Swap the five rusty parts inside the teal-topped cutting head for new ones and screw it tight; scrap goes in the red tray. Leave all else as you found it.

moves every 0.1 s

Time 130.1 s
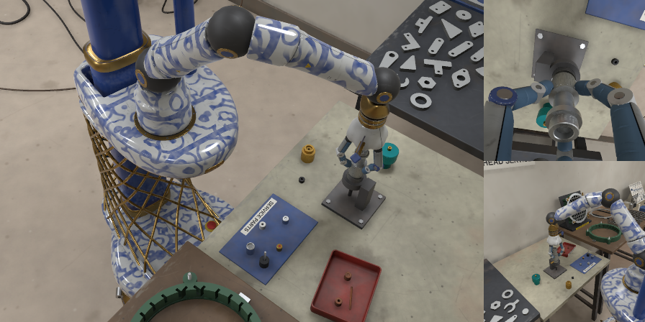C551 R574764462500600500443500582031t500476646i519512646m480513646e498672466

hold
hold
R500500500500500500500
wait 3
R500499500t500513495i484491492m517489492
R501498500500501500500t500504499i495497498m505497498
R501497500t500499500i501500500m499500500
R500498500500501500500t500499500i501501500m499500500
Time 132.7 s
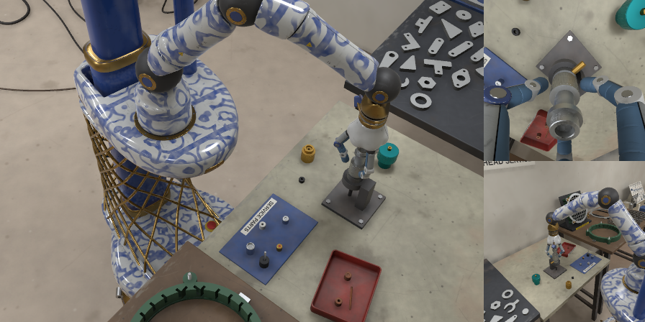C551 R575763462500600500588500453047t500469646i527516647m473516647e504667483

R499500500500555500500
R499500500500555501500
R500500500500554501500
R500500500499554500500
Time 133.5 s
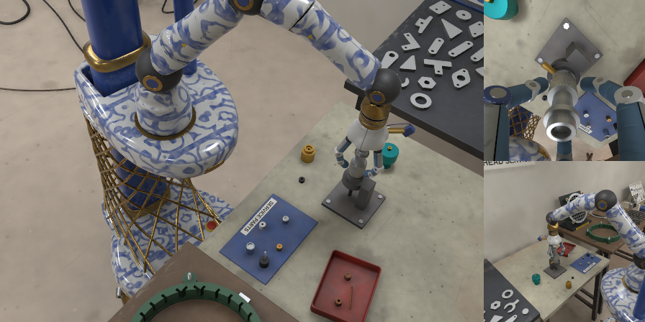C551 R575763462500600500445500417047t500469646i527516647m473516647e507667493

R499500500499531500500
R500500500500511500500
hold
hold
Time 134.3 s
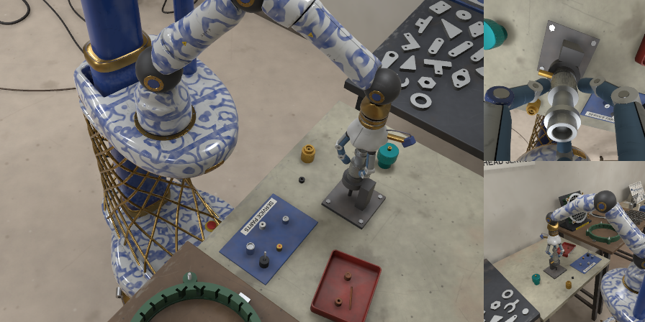C551 R574763462500600500424500435039t500472646i524513647m477513647e508667495

Rt500504500i495498500m505498500
Rt500499500i495498500m505498500
Rt500499500i498499500m500500499
Rt500508497i491495496m510494495
Rt500516494i482490490m519489490
Rt500518493i479488488m522487488
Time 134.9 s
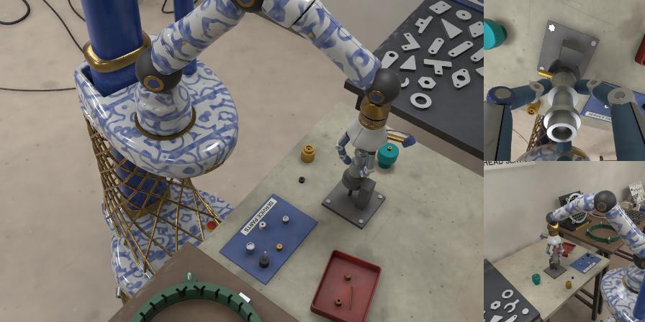C551 R574763462500600500424500435033t500474646i520512646m479512646e508667495

R500499500500496500500t500514495i484490492m518490492
R500499500500477499500
R500499500500456499500
R500499500500447500500t500514494i483489491m519489490
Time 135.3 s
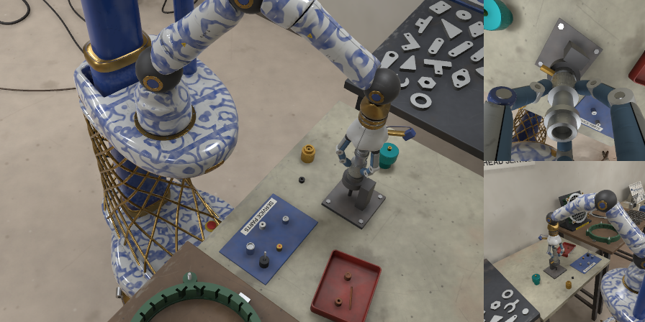C551 R575763462500600500450500413032t500474646i520512646m480512646e507667493

R500499500500445500500t500516493i481488489m520487489
R499499500501445499500t500518492i478487487m522486487
R499499501501445499500t500519491m523485486
R499499501500445499500i477486486
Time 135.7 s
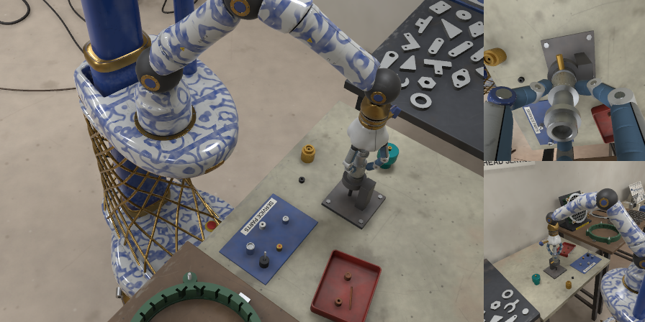C551 R575763462500600500531500405032t500475646i520512646m480512646e505667488

R499498501500444500500
R499498500500444500500
R499498500501445499500
R499498500501445499500
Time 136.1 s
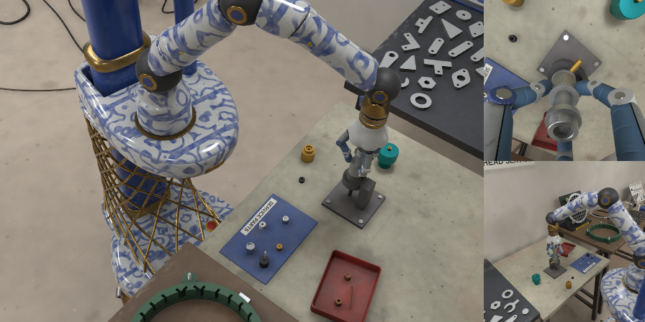C551 R575763462500600500591500460031t500475646i520512646m480512646e503667483

R499498500500445500500
R499498500500445500500
R499498500501445500500
R499498500501445499500
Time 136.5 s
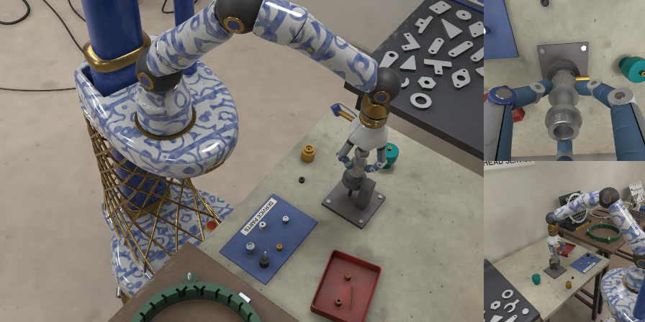C551 R575763463500600500591500541031t500475646i520512646m480512646e502668478

R499498499500445499500
R499498499500445499500
R499498499500445500500
R499498499500445500500
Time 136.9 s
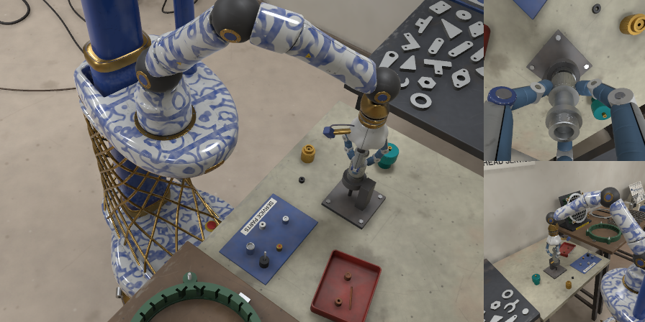C551 R575763463500600500531500595031t500475646i519513646m480512646e500669472

R500497499500445499500t500518492i478484486
R500497499501445499500
R500498500500448500500
R500495500500468500500i478486487
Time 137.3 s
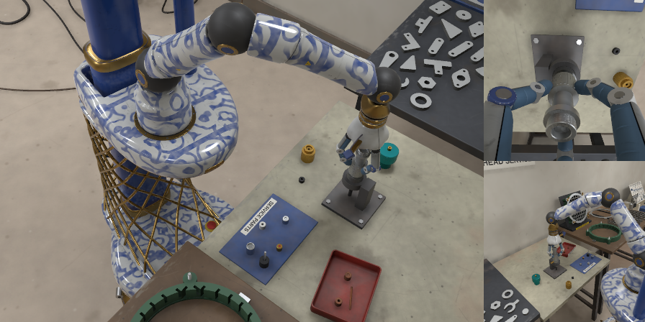C551 R574763462500600500452500588031t500475646i520511646m481513646e498671467

R500493500500489499500
R499494500t500516493i480489489m519486489
Rt500514495i483490492m516487491
Rt500516493i481489490m519486489
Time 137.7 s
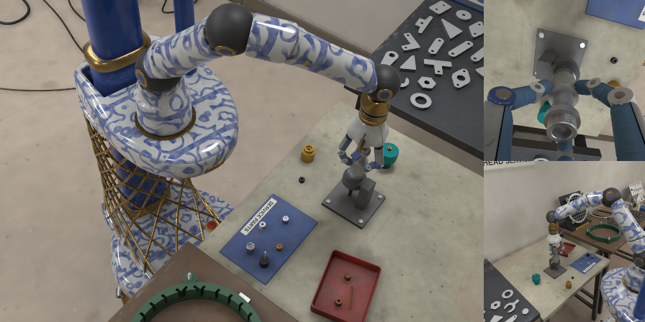C551 R574761462500600500443500582032t500474646i520511646m481513646e497671466

Rt500518492i479488488m521485487
R500497500t500520491i478487487m522484486
R500489500
R500481500
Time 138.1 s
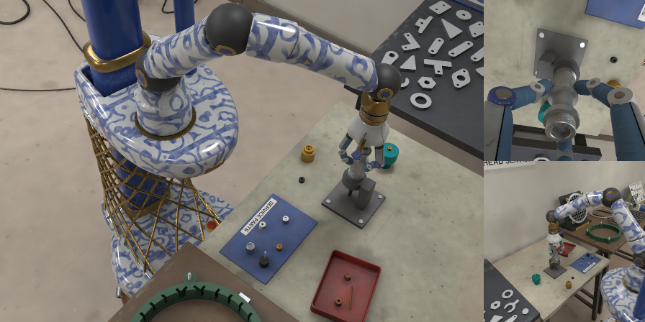C551 R575760462500600500443500583031t500474646i520511646m480512646e497670467

R500474501500501500500
R500473503500502500500
R500483511500504501500
R501495519500506501500
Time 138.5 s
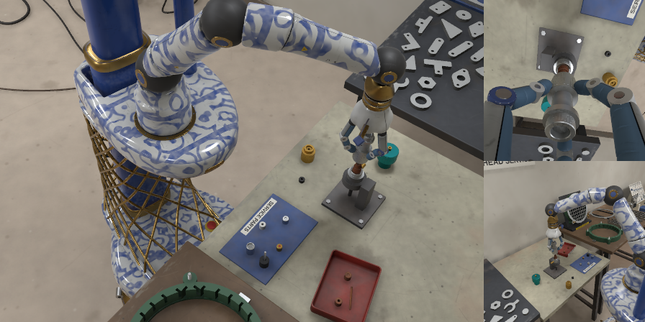C551 R574750464500600500446500584031t500474646i520511646m480512646e496668469

R502509528500507500500
R502521535500507500500
R501530540500507500500
R501534542500507500500
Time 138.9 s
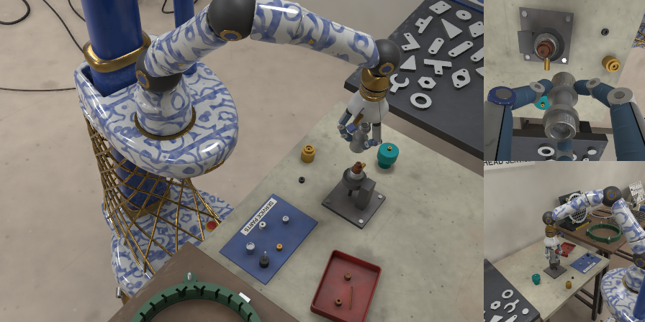C551 R576759479500600500456500590031t500474646i519511646m480512646e499668474

R502536541500507500500i478488488
R502537539500506500500
R501538535500506500500
R501537530500507500500
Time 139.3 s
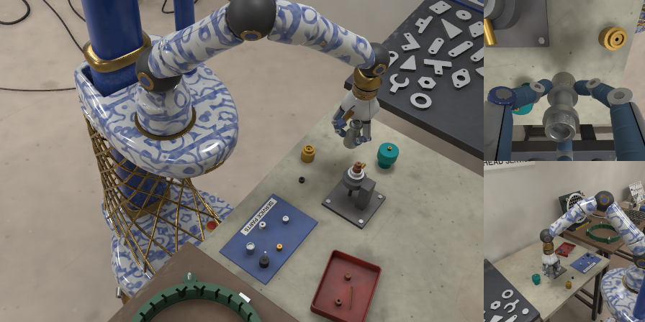C551 R576776496500600499465500594031t500474646i519511646m480512646e508672479

R501534522501507500500
R500529513501506499500
R499521506500504499500
R499514502
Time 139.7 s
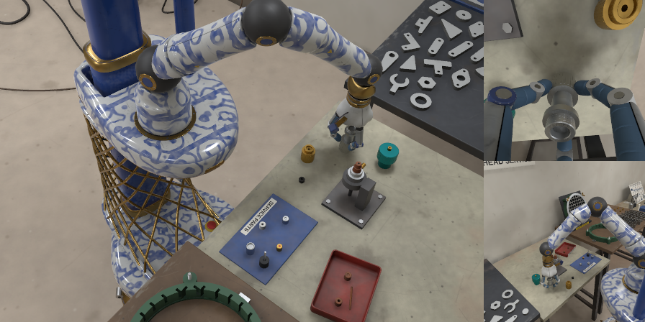C551 R577790503500600500473500596031t500474646i519511646m480512646e515678482

R500507500
hold
hold
R500500500t500510496i489493495m511491494
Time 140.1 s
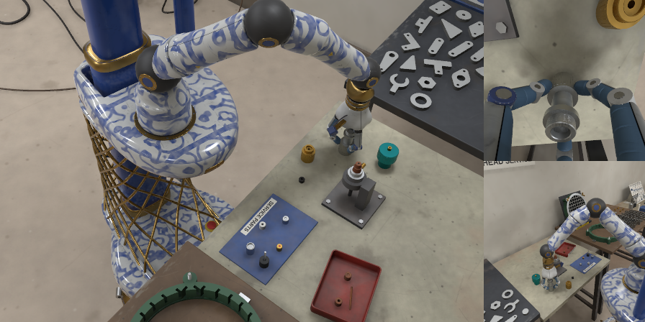C551 R577792503500600500473500596031t500474646i519511646m480512646e516679482

Rt500501500i499500500m501500500
Rt500499500i501500500m499500500
R500500499500499500500t500498500i501500500m499500500
Rt500498500i501500500m499500500
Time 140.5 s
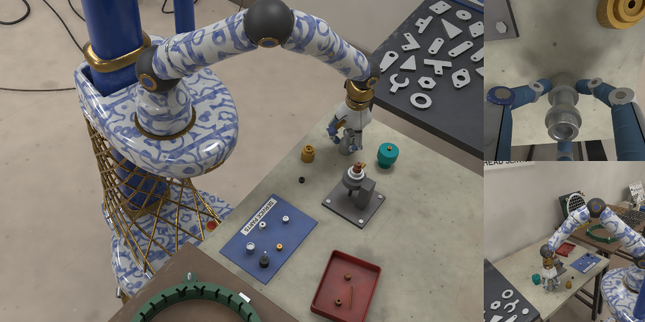C551 R577792503500600500473500596036t500473647i521513647m478513647e516679482

R500498500500501500500t500497500i501501500m498501500
R500489500t500496500i506503500m494503500
R500479500
R499467500t500499500i504502500m496502500
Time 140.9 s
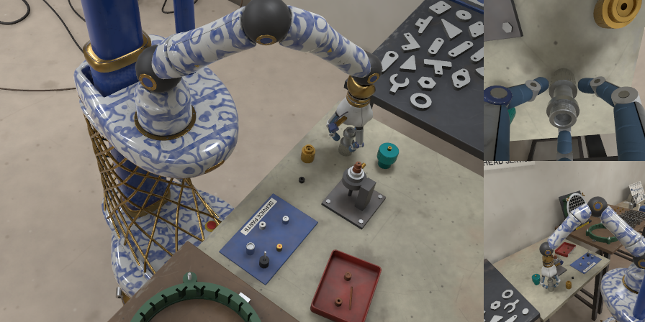C551 R577787503500600500474500596045t500469647i525515647m474515647e514677482

R500458499
R500455496500502501500
R500456492500504501500
R499461480500505500500
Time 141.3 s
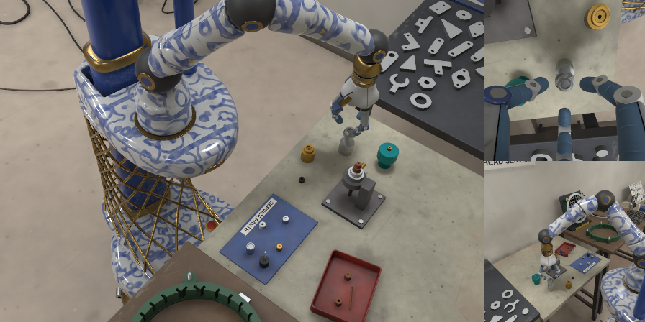C551 R577768501500600500477500597047t500469647i527515647m473516647e506669483

R498468469500506500500
R498477458500506501500
R498484452500506501500
R498490451500506500500
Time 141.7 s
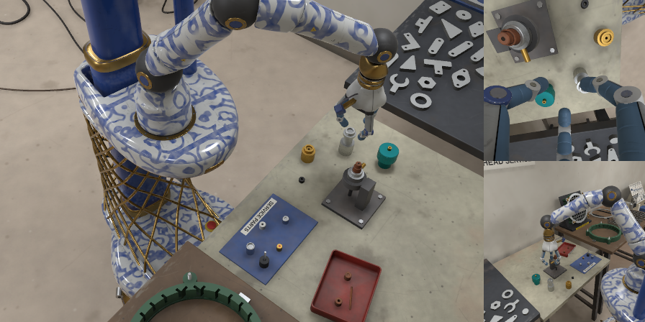C551 R576758487500600500484500599047t500469646i527515647m473516647e500666479

R497494453500506500500
R498498459500507500500
R498503467500507500500
R498509478500505500500
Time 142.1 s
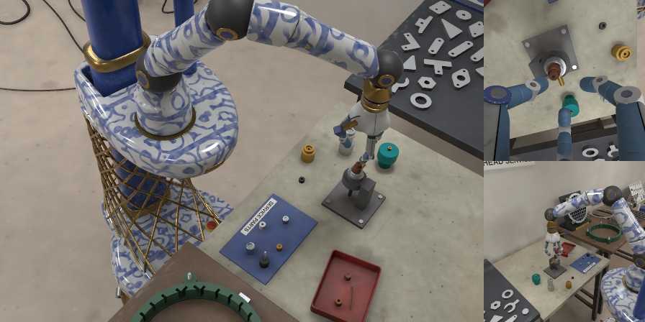C551 R575756466500600501495499600047t500469647i527515647m473516647e498668473

R499515488499504500500
R500517495
R500515499500501500500
hold
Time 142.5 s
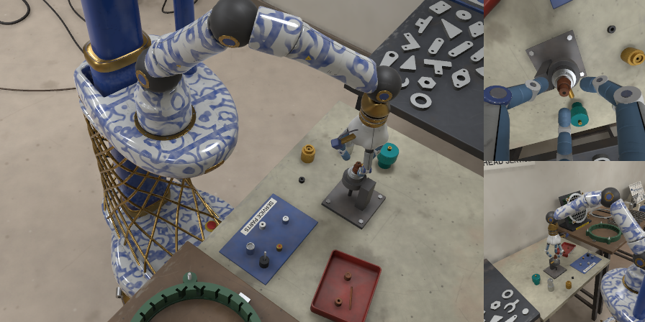C551 R575763462500600500499500600047t500469647i527515647m473516647e499670470

R500502501
R500500501
hold
Rt500503500i497499500m502498500
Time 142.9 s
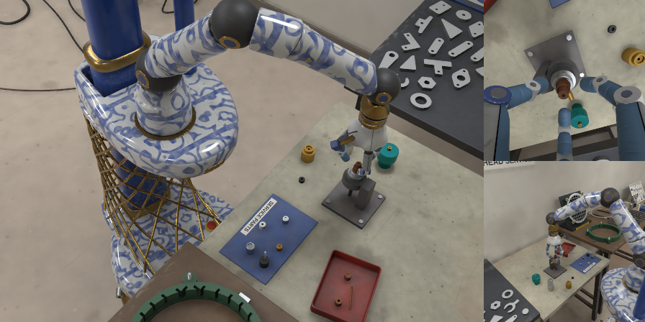C551 R575764463500600500499500600047t500469647i527515647m473516647e500670470

R500500499t500505500i495497500m504497500
R500501499m504497500
R500501499t500505500i495497500m505498500
Rt500505500i495497500m505498500
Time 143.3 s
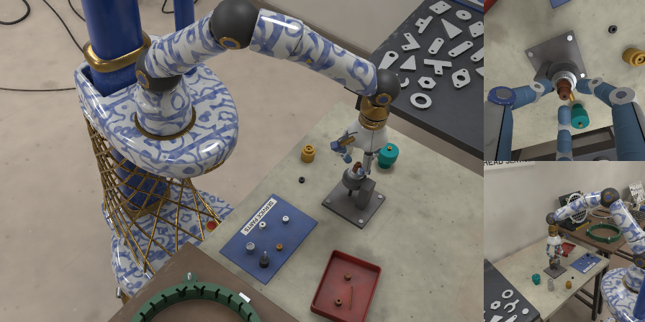C551 R575764462500600500499500600036t500474646i522513647m477513647e500670470

Rt500505500i495497500m505498500
Rt500505500i495497500m504497500
Rt500505500i495497500m504497500
Rt500505500i495497500m504497500
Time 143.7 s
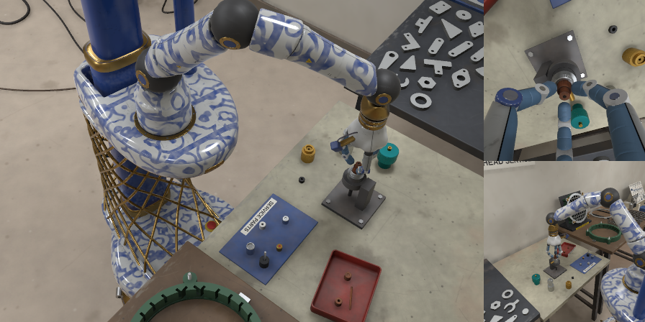C551 R575764462500600500499500600024t500480646i516509647m482511647e500670470

Rt500505500i495497500m505497500
Rt500505500i495497500m505497500
Rt500505500i495497500m505497500
Rt500505500i495497500m505497500
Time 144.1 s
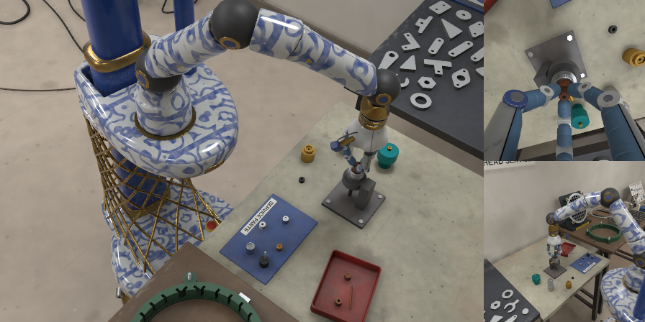C551 R575764462500600500499500600012t500486647i511507647m487507647e500670470

Rt500499500i499499499m505497500
Rt500503498i494497496m504498497
Rt500507496i489494493m509495494
Rt500509496m509495494
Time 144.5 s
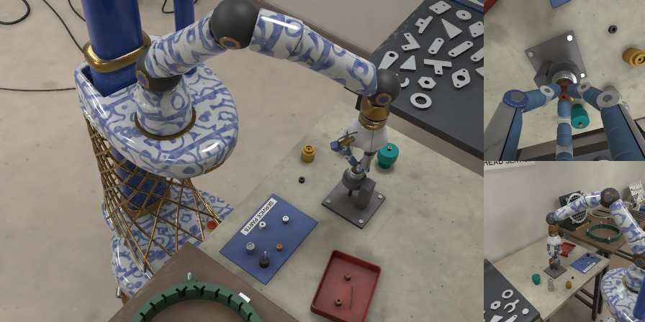C551 R575764462500600500499500600009t500487646i510506647m489506646e500670470

hold
R500499500
R500492500i490494495
R500486499
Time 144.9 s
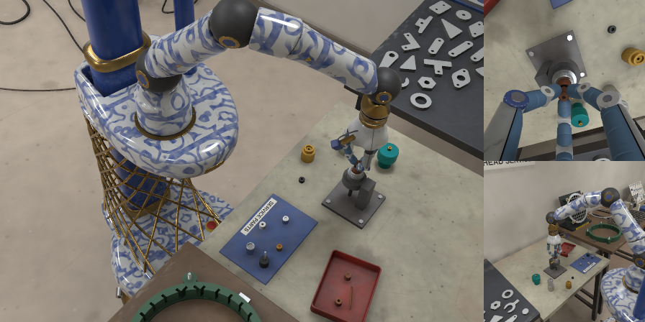C551 R575762462500600500499500600009t500487646i510506647m489506646e499670470

R499487495
R498491488
R497497478
R496504469
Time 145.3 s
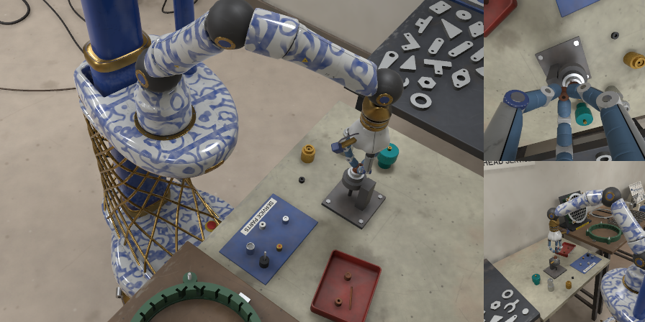C551 R574759457500600500499500600009t500487646i510506647m489506646e498669469

R495510460499500499500
R494513454
R493515452
R493517452
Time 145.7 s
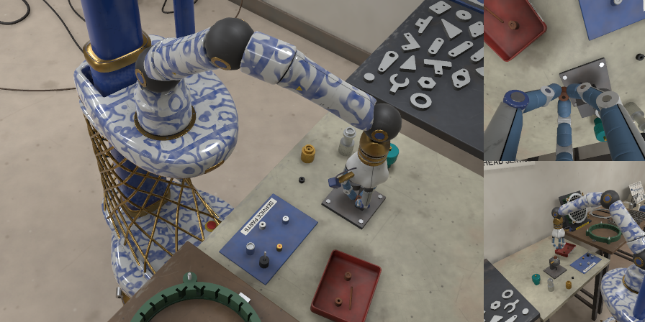C551 R571765435500600500499500600009t500487646i510506647m489506646e498675461

R493518453t500508496i490493494m510494494
R493518453t500509496i488492493m511493494
R494519453t500508496i490493494m510494494
R494520454499500499500m509495495
